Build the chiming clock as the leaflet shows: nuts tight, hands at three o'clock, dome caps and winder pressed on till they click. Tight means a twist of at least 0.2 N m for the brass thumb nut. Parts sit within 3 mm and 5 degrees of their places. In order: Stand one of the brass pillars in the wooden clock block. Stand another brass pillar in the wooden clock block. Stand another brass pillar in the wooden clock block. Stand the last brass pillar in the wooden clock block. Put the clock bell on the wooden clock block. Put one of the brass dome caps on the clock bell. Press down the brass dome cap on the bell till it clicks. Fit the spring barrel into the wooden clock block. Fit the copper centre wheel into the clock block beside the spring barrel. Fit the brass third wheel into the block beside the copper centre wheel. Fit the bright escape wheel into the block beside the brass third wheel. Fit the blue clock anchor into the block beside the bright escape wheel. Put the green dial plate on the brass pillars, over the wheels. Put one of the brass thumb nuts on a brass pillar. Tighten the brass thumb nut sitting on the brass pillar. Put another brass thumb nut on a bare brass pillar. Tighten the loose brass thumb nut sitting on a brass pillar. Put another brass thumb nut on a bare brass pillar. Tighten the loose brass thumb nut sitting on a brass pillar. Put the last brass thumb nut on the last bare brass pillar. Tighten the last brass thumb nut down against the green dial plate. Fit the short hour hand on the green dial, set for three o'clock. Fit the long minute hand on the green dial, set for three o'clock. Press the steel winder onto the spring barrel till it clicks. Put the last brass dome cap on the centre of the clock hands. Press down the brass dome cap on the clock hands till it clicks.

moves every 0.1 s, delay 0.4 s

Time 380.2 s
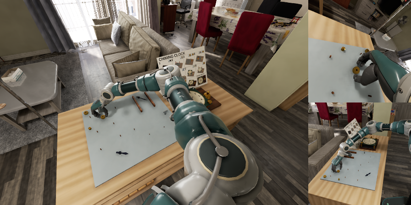C548 R419654361500600500400500509033t515524624i524572625m506572625r490540565l479539559e516574342 E451547

R500500499t500502500i500497500m500497500
R500500499t500504500i500495500m500495500
Rt500504500i500495500m500495500
Rt500504500i500495500m500495500
Rt500503500i500495500m500495500
Rt500504500i500495500m500497500
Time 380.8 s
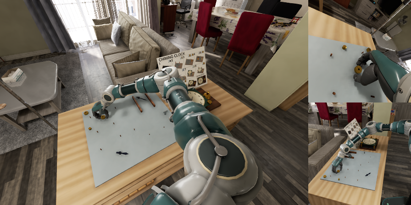C548 R419657361500600500400500510031t515524624i524570625m506570625r490540566l478539560e515575342 E451547

Rt500499500i500499500m500499500
Rt500506499i499498499m500497499r500500499l500500499
Rt501511497i499495498m500494497r500500497l501500497
Rt501515496i499493498m500493497
Rr500500497l501501497
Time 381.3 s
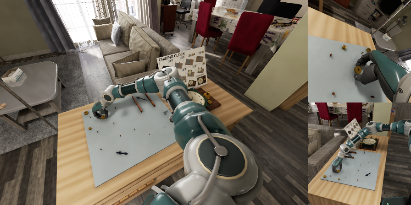C548 R419657361500600500400500510021t515527625i524563626m506564626r490540566l478539560e515575342 E451547

Rt501514496i499493498m499492497r500500497l501500497
Rr500500497l500500498
R501498498r500500497l500500498
R501487499
R504475500r500501497l500501498
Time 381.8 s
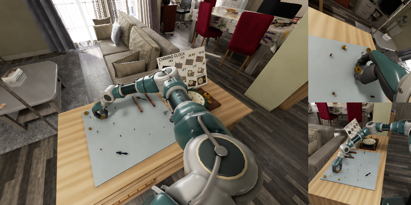C548 R419657361500600500400500510019t515529624i524562625m507563625r490540563l479540556e515575342 E451547

R515466505500502500500
R529465509500505500500
R540466513500507500500r500501499l500501498
R546468514500508500500
R549472515500508500500e547482497
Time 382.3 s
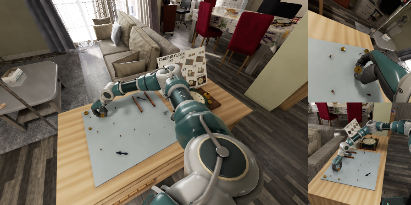C548 R420651361500600500400500510018t515529624i524562625m506563625r490540558l479540553e517573342 E451547

R551478516500508500500r499501499
R552486517500509499500
R554492517499509499500
R554496517499509500500
R555498518500509500500
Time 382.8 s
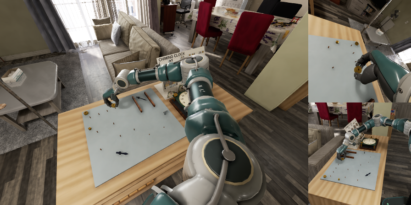C548 R442635369500600501403499522018t515529624i524562625m506563625r490541557l478541551e538564343 E451547

R555499518500509499500
R555499518500509499500
R555500517500510500500
R555499517500510500500
R555499518500509500500
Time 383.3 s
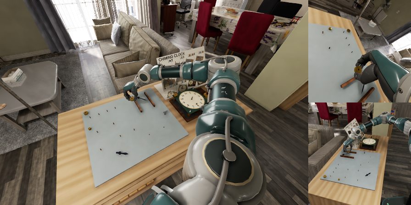C548 R469632378500600500407500538018t515529624i524562625m506563625r490542556l478541551e561561336 E451547

R554499518500509500500
R554499518500509499500
R555499517500509499500
R555499518500509500500
R555499518500509500500
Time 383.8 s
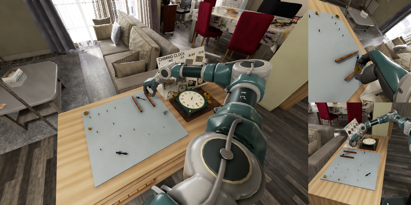C548 R497633388500600500415500553018t515529624i524562625m506563625r490542556l478541551e577560327 E451547

R554499518500509500500
R554499517501509499500t500514496m500493498r500501499
R555499517501510499500
R555498518500510500500
R555498518500509500500
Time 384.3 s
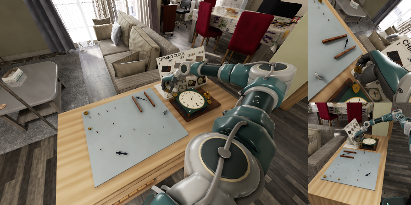C548 R523633397500600500424500564018t515529624i524562625m506563625r490542556l478541551e586557319 E451547

R554498518501509500500
R552498517501509499500
R548499516500508499500
R533508510500506500500
R518515505
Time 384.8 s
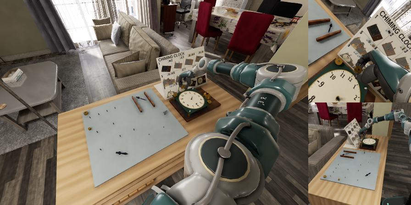C548 R554632407500600500436500577018t514529624i524562625m506563626r490543556l478541551e589557315 E451547

R506512501
hold
hold
hold
hold
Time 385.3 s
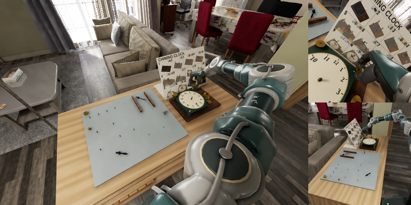C548 R572637414500600500445500583018t514529624i524562625m506563626r490543556l478541551e586558318 E451547

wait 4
R498498497
hold
Re501506499
hold
hold
R498500497502500500500
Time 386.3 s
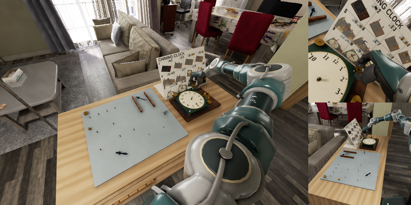C548 R572637414500600500445500583018t514529624i524562625m506563626r490543556l478541551e586559318 E451547

R497501496504500499500t502513497m500492497
hold
R499500497
R499502498
R499505498
hold
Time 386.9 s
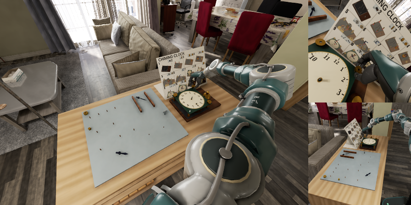C548 R571638413501600503445498583018t515529624i524562625m506563626r490543556l478541551e587558317 E451547

R500502498
hold
hold
hold
hold
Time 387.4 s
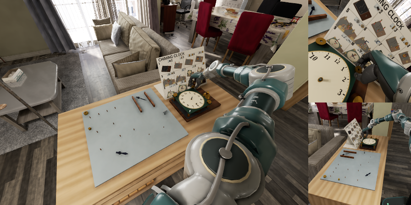C548 R571639413501600504445497583018t515529624i524562625m506563625r490543556l478541551e587558318 E451547

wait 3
R500497498
R500493498t500514496
hold
R499495498
hold
hold
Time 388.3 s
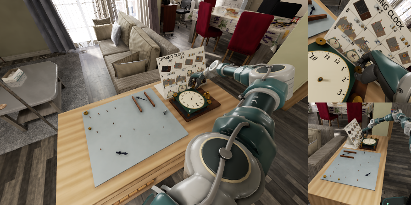C548 R572638413501600503445498583018t515529624i524562625m506563626r490543556l478541551e587558318 E451547

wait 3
R498499499499500500500
R498501499497500500500
R498504499
R500505499
R500503498
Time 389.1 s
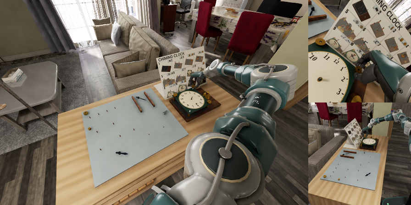C548 R572637413501600503445498583018t515529624i524562625m506563626r490543556l478541551e587558317 E451547

hold
hold
hold
R499501498
R499503498499502501500
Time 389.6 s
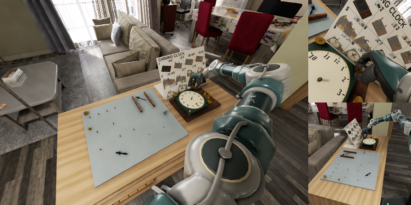C548 R571640413501600501445500583018t515529624i524562625m506563626r490543556l478541551e585559319 E451547

R500503498499511501500
R500501497499521500500
R500500497500527499500
R500500497500528499500
R500501497500527500500t503514496
R500501497500525500500
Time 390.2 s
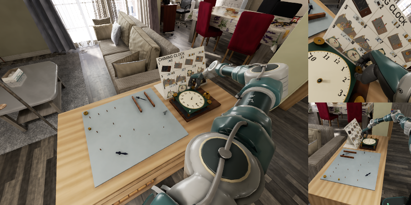C548 R571641414500600500450500586018t514529624i524562625m506563626r490543556l478541551e585559319 E451547

R500501497500525499500
R500501497500521499500t502507498i499496499m500495498e491492507
Rt499500500i500499500m500499500
R500501497500504500500t499499500i500501500m500501500
Rt499498500i500501500m500501500
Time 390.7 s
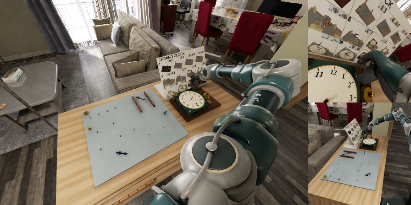C548 R572641414500600500489500599018t514530624i524562625m506563626r490543556l478541551e587554317 E451547

Rt500498500i500502500m500502500
Rt500497500i499502500m500502500
R499499498t500497500i499503500m500504500
Ri499503499
hold
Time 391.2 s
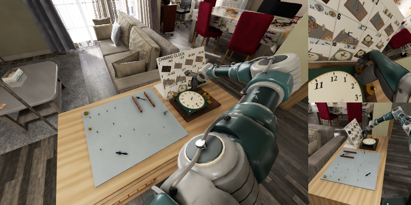C548 R572641414500600500512500599021t514528624i525564626m506565626r490543556l478541551e586552318 E451547

Rr500499501l500499501
Rt501500500r500497503l501498503
Rm500500499r500498506l501498505
hold
Rr500500503
Rr500500502l500500503
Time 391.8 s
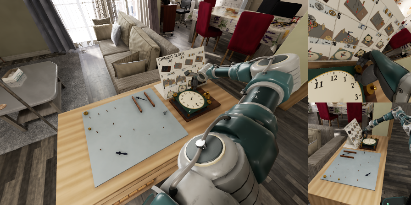C548 R572641413500600500512500599029t514525624i524569625m506569626r490542556l478541551e586552318 E451547

Rr500500502
Rr500500502l500500503
R499499499r500500502
Rr500500502
hold
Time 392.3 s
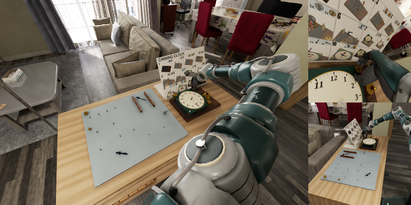C548 R572641413500600500512500599029t514525624i524569625m506569625r490540563l479539557e586552318 E451547

hold
R500499502503500499500
R500499505505500499500
R495500506
R490500508502500500500t501501500
R489500511
R492499514t502506500i500500501
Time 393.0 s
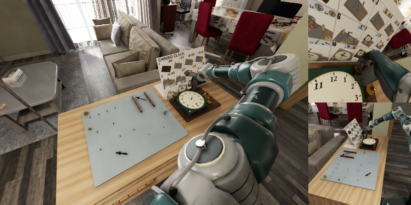C548 R572641414500600501512499599029t514525624i524569625m506569625r490540566l478539559e585552319 E451547

R498499514t502510499
R505499513t500512499
R511499509t499510499
R515499504t497507499
R516499498t496504499
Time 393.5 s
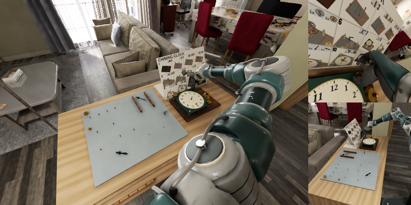C548 R568641419500600505512495599037t516517625i524569625m506569625r490540566l478539559e583555322 E451547

R516499492t495500499
R513499487t494497500
R507499483t495493501
R499499482t497492501
R493499484t500493501
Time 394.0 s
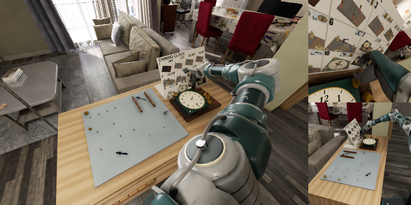C548 R573641424500600505512495599023t519532624i524569626m506569625r490540566l478539559e581557323 E451547

R489500488t501495501
R486500493t502496501
R484499498t504498501
R484499504t505500500
R487499509t506503500
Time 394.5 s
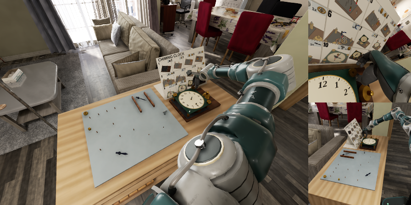C548 R575641418501600505512495599028t512526624i524569626m506569625r490540566l478539559e584553320 E451547

R492499513t506506500
R498500514t504509499
R505499513t502510499
R511499509t499509499
R515499505t498506499
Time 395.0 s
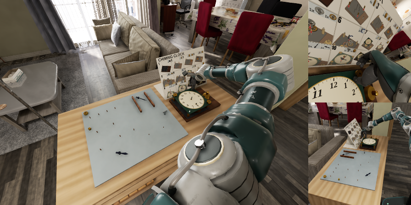C548 R569641418501600505512495599038t513516625i524569626m506569625r490540566l478539559e584554321 E451547

R516499498t495504499
R516499492t494501500
R512499487t493497500
R507500483t494493501
R500500482t496491501
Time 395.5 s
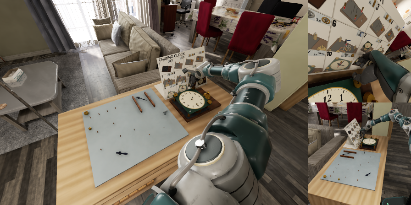C548 R571641423500600505512495599028t520526624i524569626m506569625r490540566l478539559e581557323 E451547

R494500483t498490502
R489500488t500493501
R485500492t502496501
R484499498
R485499504t504500500
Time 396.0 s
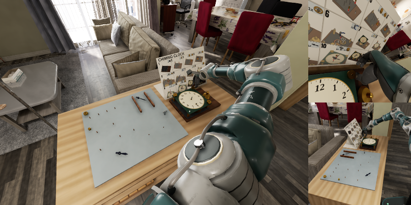C548 R576641419501600505512495599026t513528623i524569626m506569625r490540566l478539559e584553320 E451547

R488499510t505503500
R493499513t504505500
R499500514t504509499
R505499513t501511499
R511499509t499511499
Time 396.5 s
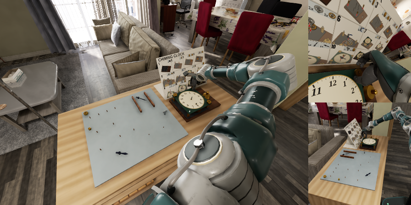C548 R570641417501600505512495599036t512518625i524569626m506569625r490540566l478539559e584553320 E451547

R515499505t497509499
R517499498t496504499
R516499492t495501499
R513499486t494497500
R507500483t495494501
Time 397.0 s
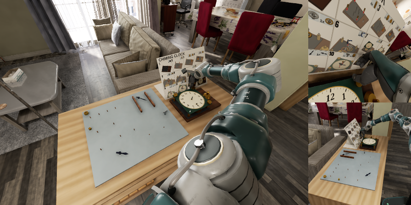C548 R570641423500600505512495599029t519525624i524569626m506569625r490540566l478539559e581557323 E451547

R500500482t497491502
R494500484t499492501
R489500488t501493501
R486499493t502496501
R484499499t504498501
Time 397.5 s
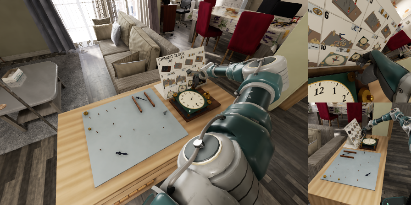C548 R576641421501600505512495599022t514532623i524569626m506569625r490540566l478539559e583554321 E451547

R485499504t504500500
R488499509t505503500
R492499513t506506500
R498500514t505509499
R505500513t503511499
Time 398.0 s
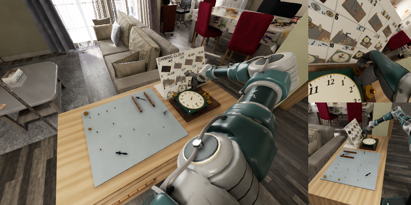C548 R572641416501600505512495599034t511521625i524569626m506569625r490540566l478539559e584552320 E451547

R511499509t500511498
R514499505t498507499
R516498498t496504499
R515499492t494500500
R511499487t495497501
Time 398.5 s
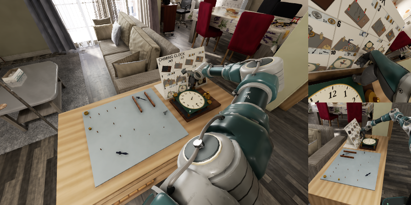C548 R569641422500600504512495599032t519523625i524569626m506569625r490540566l478539559e581556323 E451547

R507500484t495494501
R500500482t496491502
R494500483t498490502
R488499487t500492501
R486499490
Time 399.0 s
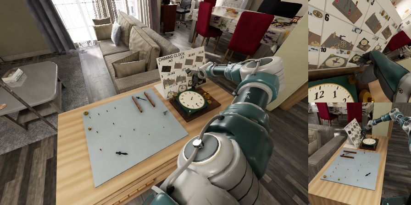C548 R575641422500600505512495599021t516533623i524569626m506569625r490540566l478539559e582555322 E451547

R489500491497500500500t503498500
R495501492495500501500t504500500
R498500494496500501500t502502500
Rt501503500
hold
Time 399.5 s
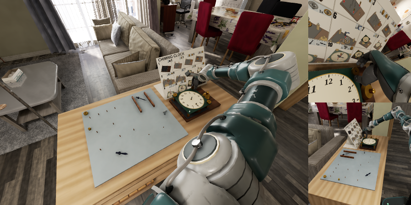C548 R573641416501600505512495599033t511521625i524569626m506569625r490540566l478539559e584551319 E451547

hold
hold
R499498502503500499500
R498497505505500499500
R493498507
R489499508502500500500
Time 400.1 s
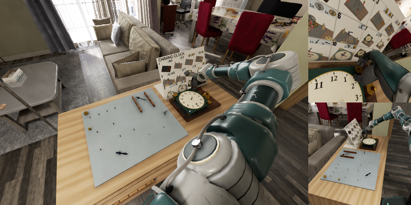C548 R571641414500600500512500599030t515524625i524569626m506569625r490540566l478539559e585551319 E451547

R489499511t501504499
R492499513t502507499
R499499514t501509499
R505499513t500509499
R511499508t498506499
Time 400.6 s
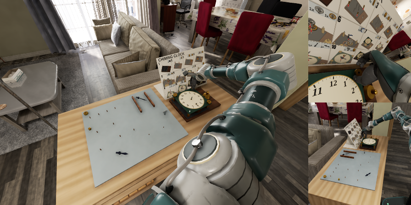C548 R570641417501600504511496599035t514519625i524569626m506569625r490540566l478539559e584552320 E451547

R514498503
R514498497
R513499492t497499500
R509500488t498497500
R505500484t498495501
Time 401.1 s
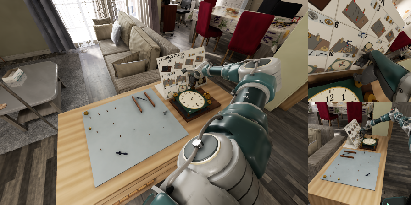C548 R570641423501600505512495599027t517527624i524569626m506569625r490540566l478539559e581557323 E451547

R499500483t499492501
R493499484t500492501
R487500487t501492501
R484499492t503493501
R482499499t505495501
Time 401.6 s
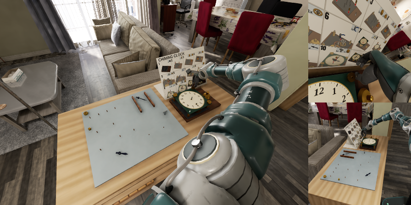C548 R576641421501600505512495599023t514531623i524569626m506569625r490540566l478539559e583554321 E451547

R483499505t506499501
R488500510t504502501
R494499512t503505500
R499499512t501506500
R505499511t500505500
